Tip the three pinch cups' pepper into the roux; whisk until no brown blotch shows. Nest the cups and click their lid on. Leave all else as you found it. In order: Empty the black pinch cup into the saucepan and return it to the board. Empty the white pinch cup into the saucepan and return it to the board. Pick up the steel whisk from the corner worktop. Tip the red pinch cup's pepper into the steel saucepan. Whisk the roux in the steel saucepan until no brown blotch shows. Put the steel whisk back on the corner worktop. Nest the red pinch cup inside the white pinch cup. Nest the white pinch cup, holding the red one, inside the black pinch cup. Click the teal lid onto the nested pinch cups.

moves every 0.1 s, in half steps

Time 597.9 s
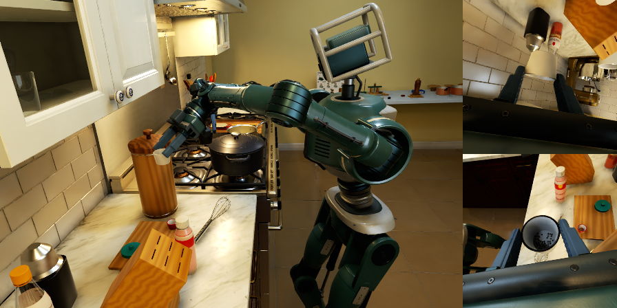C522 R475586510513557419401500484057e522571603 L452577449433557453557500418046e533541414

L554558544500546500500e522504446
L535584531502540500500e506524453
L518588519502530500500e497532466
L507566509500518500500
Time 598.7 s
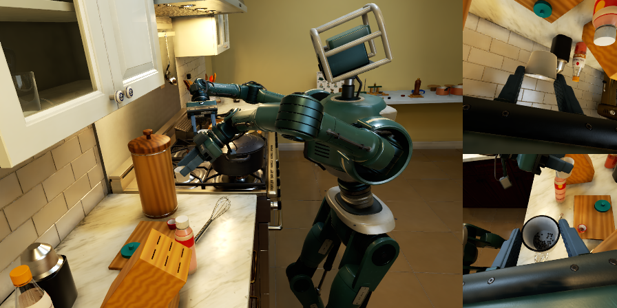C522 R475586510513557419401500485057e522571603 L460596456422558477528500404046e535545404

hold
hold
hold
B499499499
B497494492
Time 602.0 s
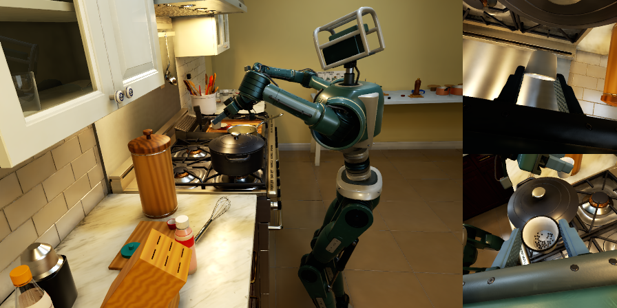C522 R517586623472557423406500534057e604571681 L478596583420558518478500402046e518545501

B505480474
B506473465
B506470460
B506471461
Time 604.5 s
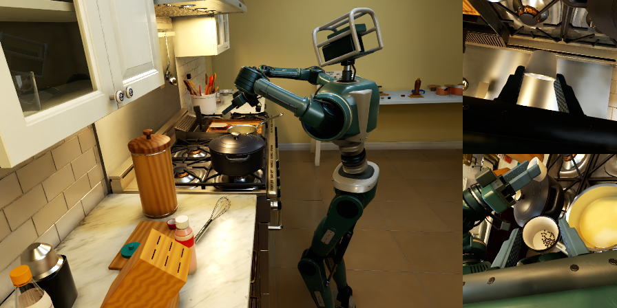C522 R521590652464550421462569562057e616570696 L489596622424557531463500407046e515545535

R442560483458538429500
R451566486460536429500
R465568491462536429500
R477564494462536429500
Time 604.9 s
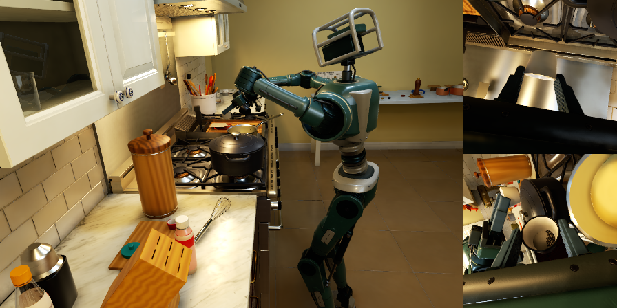C522 R511604649467545417519589540057e604575691 L489596622424558531463500407046e515545535

R490560497462538429500
R496552500462538429500e490514497
R500540500462536427500
R500526500462534427500
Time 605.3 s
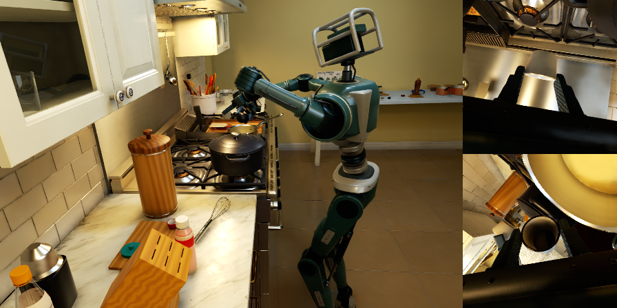C522 R509615648466539414569572505057e602578690 L489596622424558531463500407046e515546535

R500514500462532427500
R500506500464530427500
R500500500469524440500
R500498500478518458500
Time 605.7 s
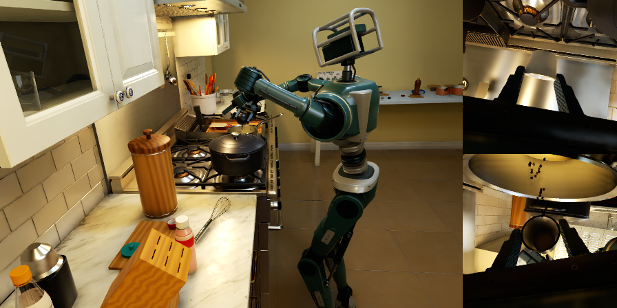C522 R509616648465534413592528474057e601578689 L489596622424557531463500407046e515546535

R500500500488510477500
hold
hold
hold
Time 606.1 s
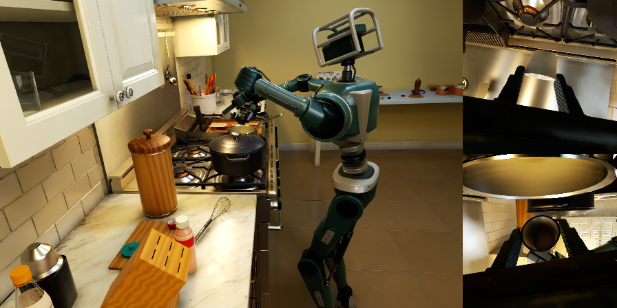C522 R509616648465533412593517469057e601578689 L489596622424557531463500407046e515546535

hold
R502500500507492515500
R502500500517486535500
R500498500529478556500e502498502
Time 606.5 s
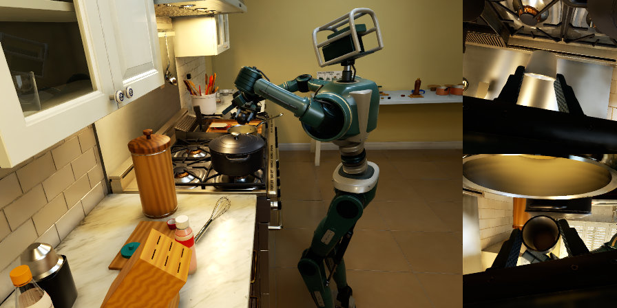C522 R509616648465534412592529475057e601579689 L489596622424558531463500407046e515546535

R500496500538470571500
R500484500543464579500
R500476500541464579500 L500502500498502500500
R500458502541464581500 L502500504487510507500
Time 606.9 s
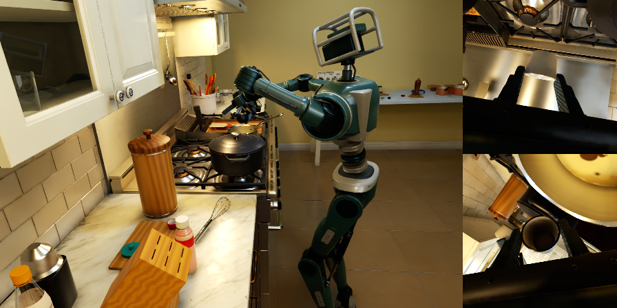C522 R509614648466540415565575509057e602578690 L489596622424558531462500407046e515545535

R505444508543466579500 L507500511473522516500
R510432527548482574500e552460522 L516500527454534526500
R518428549552504568500 L527502540441544533500
R528434572553528558500 L539506559433548538500
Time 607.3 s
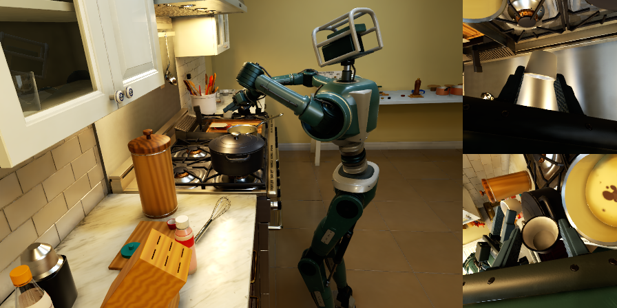C522 R511601653454547425518588545057e611571694 L492596627422554531446466423046e518542541

R533440586552544548500 L544514569433548538500e543480585
R533454588549550532500 L544524569437544533500e547488586
R531460584548552522500 L541530565440540531500
R526468574545548514500 L535530555448534528500
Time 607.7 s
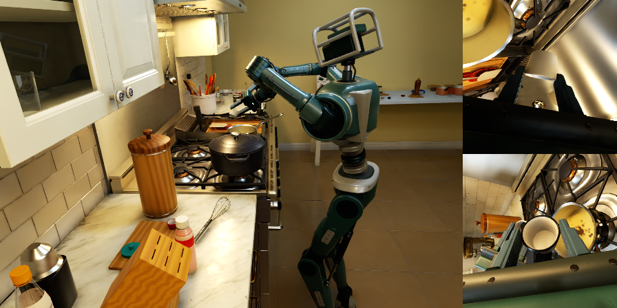C522 R518591671422552465516570569057e635559697 L500600641419549532442425467046e528540559

R523476564541540507500e545406466 L528528542458528524500
R521484558536534501500 L521526532463524519500
R521486556534534499500e514410451 L518524529465522519500
R528490566544534492500e509442463 L518530527458524522500e517524537
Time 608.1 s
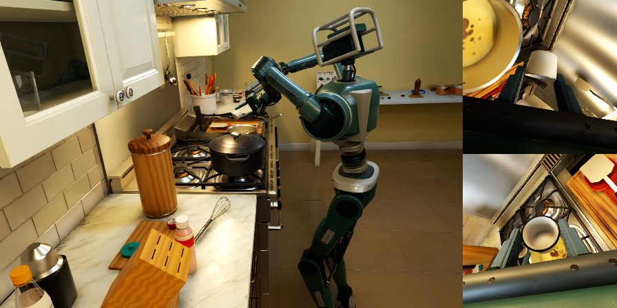C522 R523587684416554501533550580057e642541689 L505606649417546533452412501046e534541570

R533492582561536481500e499478484 L516538527442532531500e497548532
R531492582566530474500e490504503 L512544519431538536500e484558527
R519494557556512473500e487512509 L505544510427540538500e484554519
R510498529536500479500e489512509 L500534502427538540500e487542513
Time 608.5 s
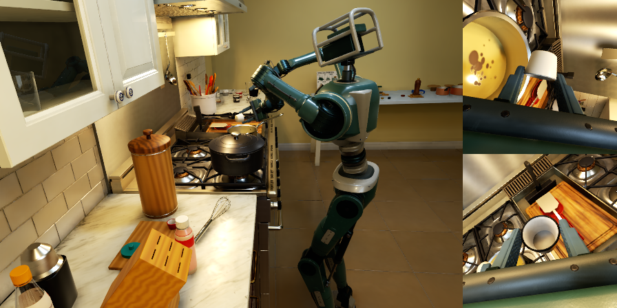C522 R528585698428557538552509585057e641539688 L507614653415541533479417551046e532551575

L500526500427536540500e497526512
R502500502506500498500 L500516498425536540500e501516510
L500508500423534540500e499516506
R500500500 L500502500431530536500e500508504
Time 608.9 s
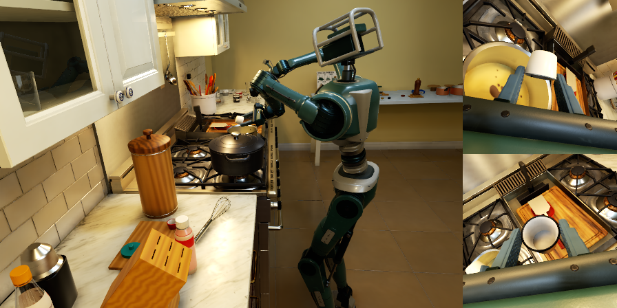C522 R529585699430557542551500586057e641540689 L507618653413535534516455588046e532556577

L500500500446522529500e498508502
L500500500467514517500e494510499
L500502498485506507500
hold
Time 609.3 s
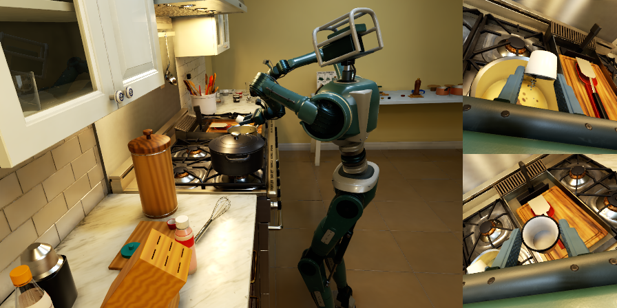C522 R529585700430557542551500586057e641540689 L507618653412533535531483594046e531558577

L500498500
hold
hold
hold
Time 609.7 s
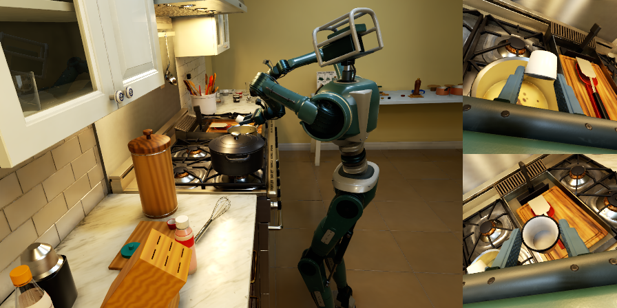C522 R529585700430557542551500586057e641540689 L507618653412533535531483594046e531558577

hold
hold
L500500500515494493500
L500500500535486481500
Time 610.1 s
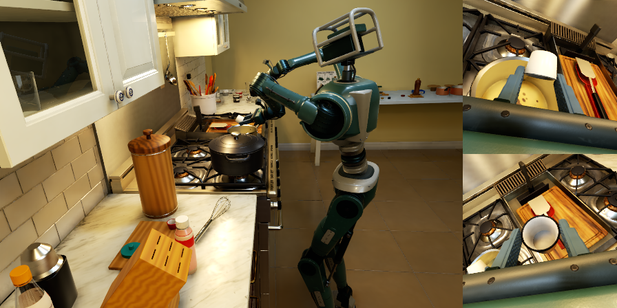C522 R529585700430557542551500586057e641540689 L507618653412533535529480593046e531558577

L498500500558476469500
L498498498573468462500
L498492498579462459500
L498486498579462459500
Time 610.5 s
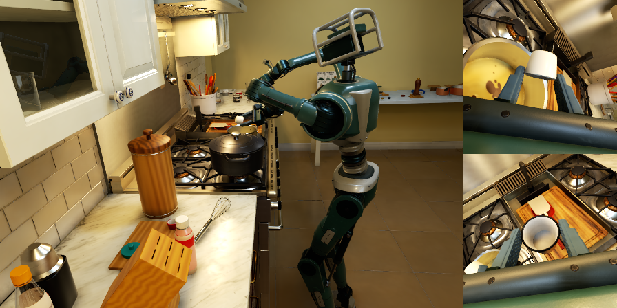C522 R529585699430557542551500586057e641540689 L508617653414538534501434576046e525564574

L496480498581460459500
L496476494579458459500
L485472485577452462500
L472470472575448464500
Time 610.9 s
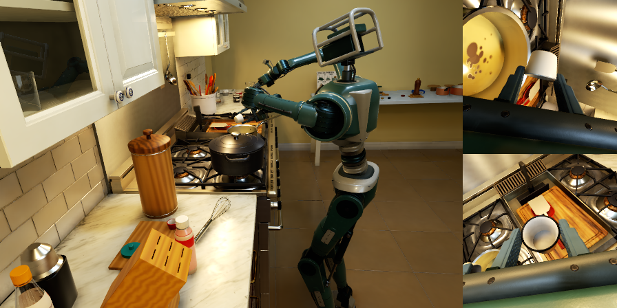C522 R529585699430557542551500586057e641540689 L506612652416544532462410523046e520570569

L456470457574444468500e477506468
L445472446572440470500e477492460
L439474441568438474500e478484458
L436480435568434476500e478494458
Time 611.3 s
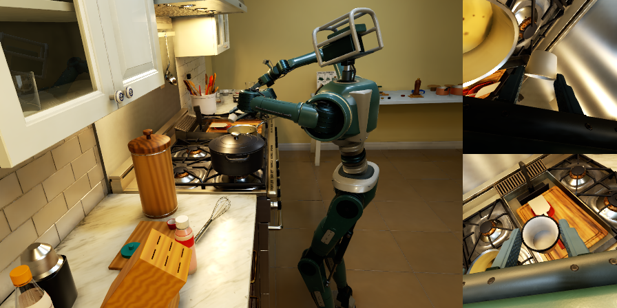C522 R529585699430557542551500586057e641540689 L496607642415549520447426459046e515570561

L436484433568432478500e480492457
L439490437571432480500e483498461
L445494446571434486500e487494467
L456500455569438488500e488508471
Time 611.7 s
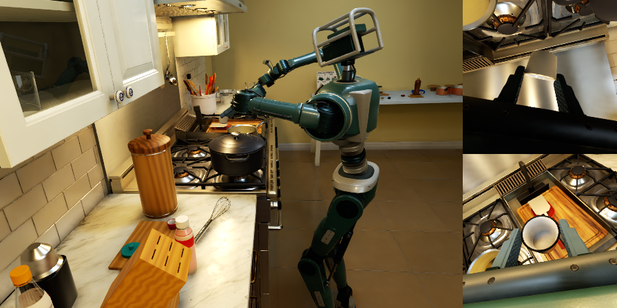C522 R529585699430557542551500586057e641540689 L484604629416554506473467410046e512569553

L471498470557450491500e490514481
L485500483544464492500e495506490
L494500495524480496500
hold
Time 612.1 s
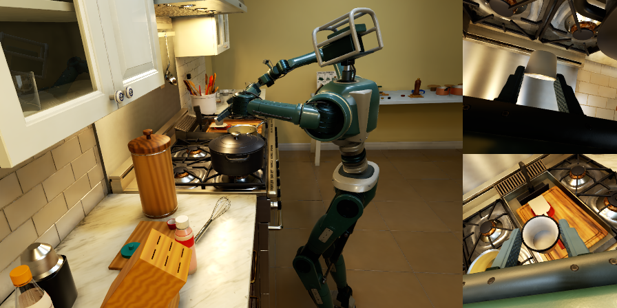C522 R529585699430557542551500586057e641540689 L479604624418557501498499400046e510571550

hold
L500500500500500500500
B499504506
B498512517
